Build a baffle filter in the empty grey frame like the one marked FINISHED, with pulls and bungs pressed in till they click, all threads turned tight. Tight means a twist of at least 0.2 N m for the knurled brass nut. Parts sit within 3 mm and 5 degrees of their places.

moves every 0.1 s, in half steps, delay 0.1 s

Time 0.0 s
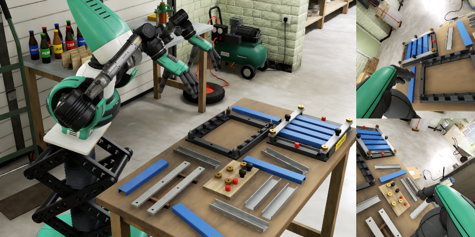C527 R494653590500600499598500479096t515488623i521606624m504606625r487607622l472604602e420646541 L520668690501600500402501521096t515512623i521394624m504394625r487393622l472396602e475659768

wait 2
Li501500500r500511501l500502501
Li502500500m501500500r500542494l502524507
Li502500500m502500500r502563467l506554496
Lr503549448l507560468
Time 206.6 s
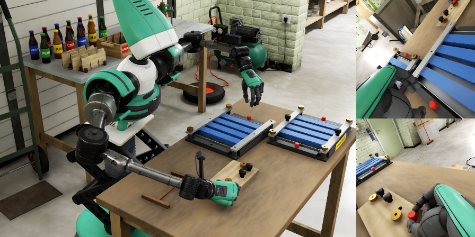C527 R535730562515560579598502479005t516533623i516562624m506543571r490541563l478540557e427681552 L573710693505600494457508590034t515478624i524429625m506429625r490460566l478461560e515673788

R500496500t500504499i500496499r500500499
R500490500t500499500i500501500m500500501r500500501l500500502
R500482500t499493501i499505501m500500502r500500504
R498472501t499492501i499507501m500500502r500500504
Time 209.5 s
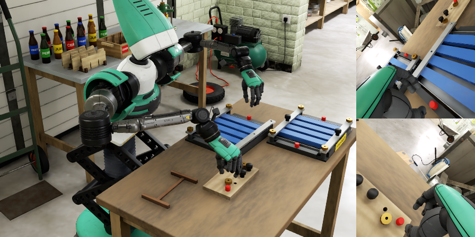C527 R535715563500600499589500455027t515519626i516577627m506543582r490540566l478539560e431666552 L573710693505600494457508590034t515478624i524429625m506429625r490460566l478461560e515673788

Rt500470498i507527498m498554544
Rt500479496i507518496m501553524
Rm503536505
Rt500496499m502516500
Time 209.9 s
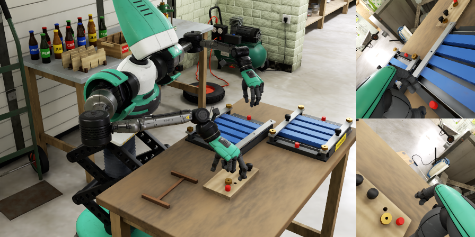C527 R535715563500600499589500455094t515490624i522601626m505596625r490540566l478539560e431666552 L573710693505600494457508590034t515478624i524429625m506429625r490460566l478461560e515673788

hold
hold
R500510500
R500522500t500503501i501500500m500497500
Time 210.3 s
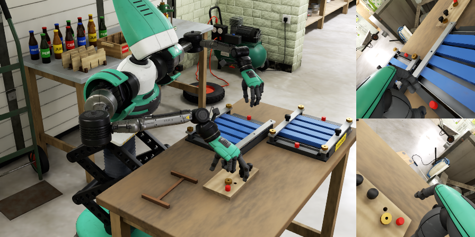C527 R535716563500600499589500455096t515488623i523601626m506607626r490540566l478539560e431666552 L573710693505600494457508590034t515478624i524429625m506429625r490460566l478461560e515673788

R499526503501500502500t500508502i501495500m500491500
R499524503t500511501i500492499m500488499
R500514500t500512501m500489500
R500504500t500510500i500497498m500488500
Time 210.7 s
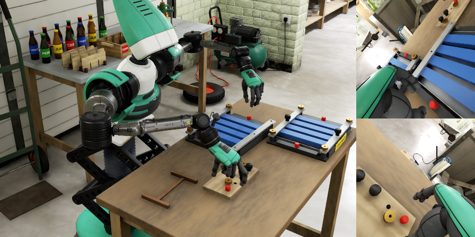C527 R535721563499600500589501455082t515498625i523593627m506596625r490540566l478539560e432667552 L573710693505600494457508590034t515478624i524429625m506429625r490460566l478461560e515673788

Rt500510499i500494499m500488500
Rt500510500i500488500m500488500
Rt500510500i500488500m500488500
Rt500511500i500488500m500488500
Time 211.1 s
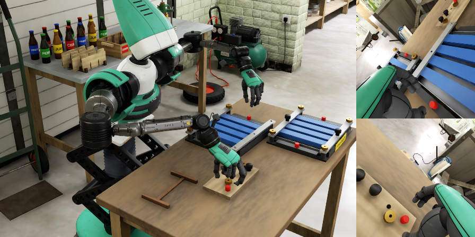C527 R535721563499600500589501455057t515510625i523583625m506581625r490540566l478539560e432668552 L573710693505600494457508590034t515478624i524429625m506429625r490460566l478461560e515673788

Rt500509500i500488500m500489500
Rt500509500i500495500m500495500
Rt500503500i500495500m500497500
Rt500504500
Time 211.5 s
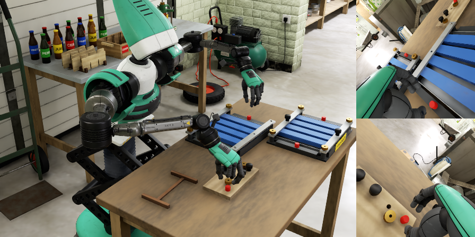C527 R535721563499600500589501455034t515522625i523572625m506569625r490540566l478539560e432668552 L573710693505600494457508590034t515478624i524429625m506429625r490460566l478461560e515673788

R500500500t500503499m500498499
R498508501t500502500m501500500
R498518501t500507498i500497499m500497499
R498528501t501515496i499492498m500493498r500500497l501501498
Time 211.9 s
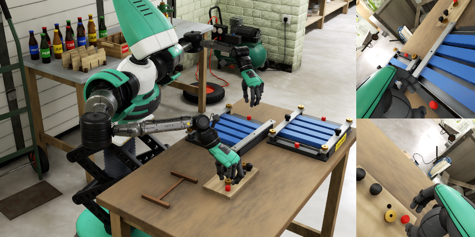C527 R535723563499600500589501455027t515526624i523568625m506568625r490540566l478539560e432668552 L573710693505600494457508590034t515478624i524429625m506429625r490460566l478461560e515673788

R500530500499500498500t500502500i500499500m500499500r499500500l501500500
R500526500t500506499i500497499m500497499r500500499l500500499
R499518498t499496502i501499501m500498501r500500502l500500501
R500508500t500499501i501493501m500497501l500500501
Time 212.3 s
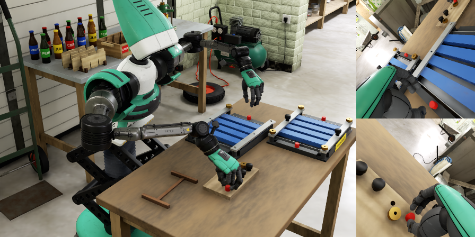C527 R535728563500600499589500455015t515534623i523564624m506563624r490540565l479539559e432670552 L573710693505600494457508590034t515478624i524429625m506429625r490460566l478461560e515673788

R500502500t500499501i500498501m500498501
Rt500502501i500495500m500496501
Rt500503501
Rt500504499m500499499
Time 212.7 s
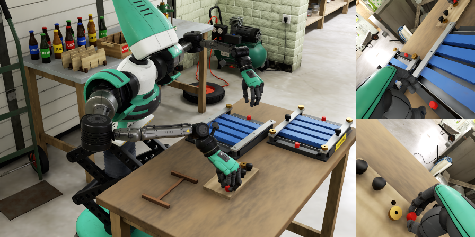C527 R535728563500600499589500455013t515532624i524559626m506560626r490540566l479539560e432670552 L573710693505600494457508590034t515478624i524429625m506429625r490460566l478461560e515673788

Rt502515494i498494497m500495496r500500497l500500498
Rt503525489i497489495m499490494l501500497
R500498500t503525489i497488494m499488494r500500497
R500486500i498486495r500500497l501501497
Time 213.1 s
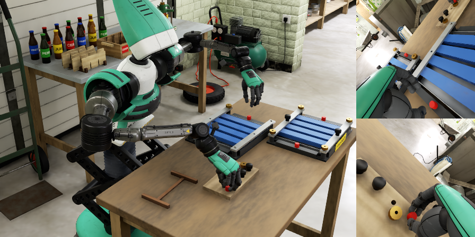C527 R535729563500600499589500455009t515535623i523559625m506560624r490540564l479539557e432670551 L573710693505600494457508590034t515478624i524429625m506429625r490460566l478461560e515673788

R499472503t502523491m500488495r500500497
R497452520r500500497l500500498e501480502
R495442541500502500500r500500497l500500498
R492456572500504500500
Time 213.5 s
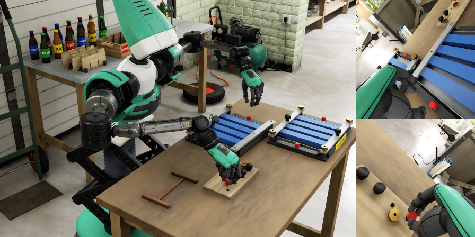C527 R535719568500600499589499454009t515535623i524558625m507559625r490540560l479540554e432667552 L573710693505600494457508590034t515478624i524429625m506429625r490460566l478461560e515673788

R490480598500506500500t503524490r500501497l500501498
R489492608499506498500
R488498610499506498500e555482510
R486500611500506500500r499501499l500501499e566480515
